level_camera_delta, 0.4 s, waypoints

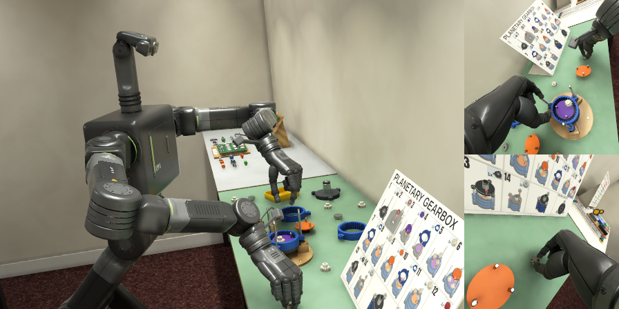R 56 604 978, 4 100 -4, 67 -6 -74, 2, tips 15 32 124, 16 55 126, 7 43 71, -10 40 64, -22 40 58. L 89 468 1281, -7 99 -13, -71 4 70, 20, tips 15 -23 124, 15 -71 125, 6 -44 72, -10 -40 65, -21 -39 59. Base. Camera 628, -3 24 97, 99 12 0

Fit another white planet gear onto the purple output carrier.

R500489500500500500498t501509498i502490497m500500496r500500496l501501497 L555513598502541495499t500500500i500500500m500501502r500500500l500500501 B500500500
